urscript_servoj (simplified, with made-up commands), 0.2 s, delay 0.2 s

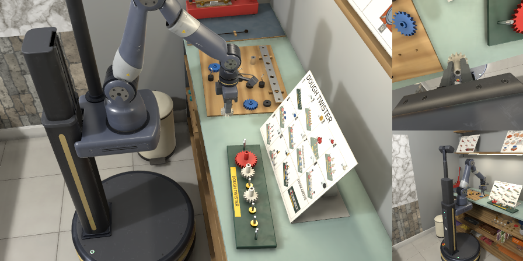R joints 7 26 104 1 50 -6, 426 -45 116, 0 1 -100, -3 -100 -1, 15. Torso joints 503. Base. Camera 192 -1176 1162, 7 70 -71, 99 -12 -2
servoj([0.1280, 0.4509, 1.8202, 0.0124, 0.8729, -0.1030])
rq_move(220)
set_torso([0.503])
set_base([0.000, 0.000, 0.0000])

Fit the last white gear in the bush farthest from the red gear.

servoj([0.3735, 0.5030, 1.7272, -0.0035, 0.9168, -0.3527])
rq_move(228)
set_base([0.000, 0.000, 0.0001])
